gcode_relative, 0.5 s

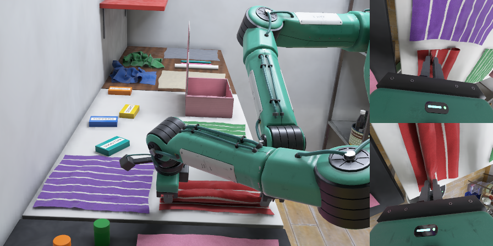R 447 114 29, -1 -42 -91, -3 -91 42, 8. L 679 107 28, -1 -42 -91, -3 -91 42, 8. Base. Camera 675 976 570, -3 -93 -38, -100 1 4

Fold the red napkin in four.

T1 G91 G1 X-0.3 Y0.0 Z0.2 A-0.1 B0.0 C0.0 S28.3
T2 G91 G1 X0.3 Y0.0 Z-0.8 A0.0 B0.0 C0.0 S28.9
